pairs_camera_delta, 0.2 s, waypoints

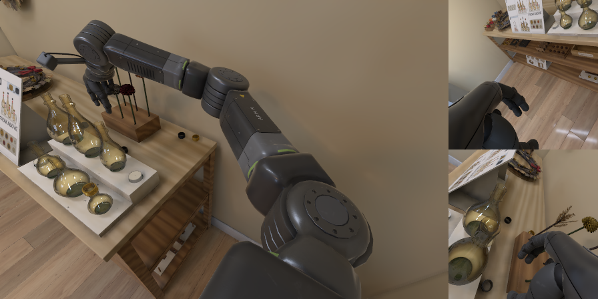R -382 -140 589, -7 74 67, -71 -51 49, 51, tips 15 14 124, 24 80 125, 7 80 125, -10 41 66, -21 39 60. L -537 282 14, -7 73 67, 57 59 -58, 44, tips 15 -17 124, 24 -77 125, 6 -76 125, -10 -40 66, -21 -39 59. Base. Head -57 40. Camera 1335, 8 -74 -67

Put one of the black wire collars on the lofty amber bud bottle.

R: position x=-6 y=+33 z=+45 rotation rx=+0.3 ry=+0.0 rz=+0.2 grip=+1 thumb thumb_x=+0 thumb_y=+0 thumb_z=+0 index index_x=+0 index_y=+0 index_z=+0 little little_x=+0 little_y=+0 little_z=+0 | L: position x=+0 y=+0 z=+0 rotation rx=+0.0 ry=+0.0 rz=+0.0 grip=-1 thumb thumb_x=+0 thumb_y=+0 thumb_z=+0 middle middle_x=+0 middle_y=+0 middle_z=+0 ring ring_x=+0 ring_y=+0 ring_z=-1 little little_x=+0 little_y=+0 little_z=+0 | base forward=+0 left=+0 turn_left=+0.0
